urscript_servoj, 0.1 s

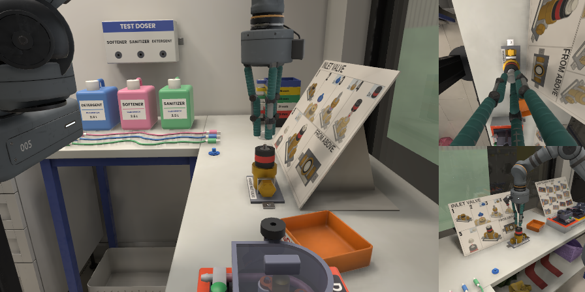R joints 21 -57 34 90 -19 65 67, 537 178 140, 1 -1 -100, 75 66 0, 21. Torso joints 764. Camera 464 -437 311, -4 95 -32, 100 3 -2
servoj([0.3640, -0.9910, 0.5998, 1.5748, -0.3259, 1.1275, 1.1756])
rq_move(214)
set_torso([0.764])

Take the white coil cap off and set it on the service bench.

servoj([0.3499, -0.9846, 0.5584, 1.5698, -0.3439, 1.1846, 1.1552])
rq_move(255)
